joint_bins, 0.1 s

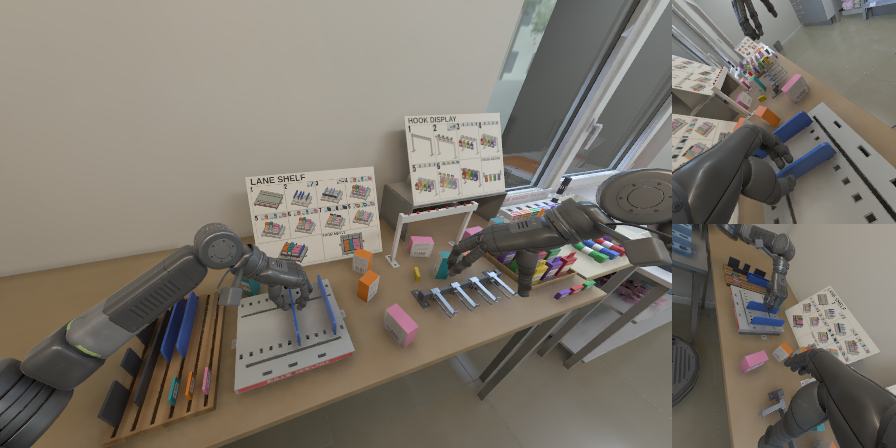R joints 110 105 -81 121 116 -80 -25, 296 -397 211, 0 0 -100, 71 71 0, 96, tips 15 -12 123, 21 106 124, 4 106 125, -13 107 122, -28 104 102. L joints 71 21 -63 94 85 -73 -25, 447 -42 84, 1 -3 -100, 0 100 -3, 15, tips 15 -32 124, 24 -62 125, 6 -62 125, -10 -42 60, -22 -40 55. Torso joints 270. Base. Head -18 31. Camera 107 -30 529, 79 -27 -56, -31 -95 2

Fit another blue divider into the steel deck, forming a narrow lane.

128 128 128 128 128 128 128 255 128 128 128 128 128 128 128 128 128 128 128 128 128 128 128 129 128 129 129 129 127 129 42 128 128 128 128 128 128 128 128 128 128 128 129 128 128 129 128 128 128 128 128 128
